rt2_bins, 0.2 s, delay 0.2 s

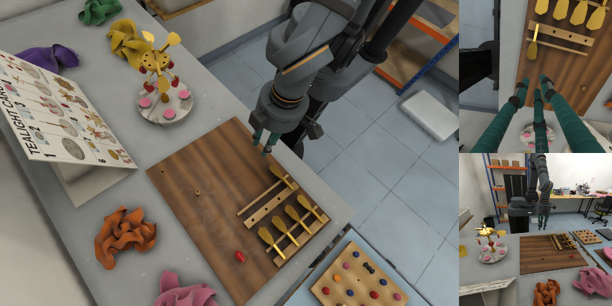R 395 164 135, 0 -1 -100, 61 80 0, 28. Base. Camera 708 310 700, -35 -29 -89, -75 66 8

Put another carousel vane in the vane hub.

0 124 158 114 128 129 133 198 128 128 128
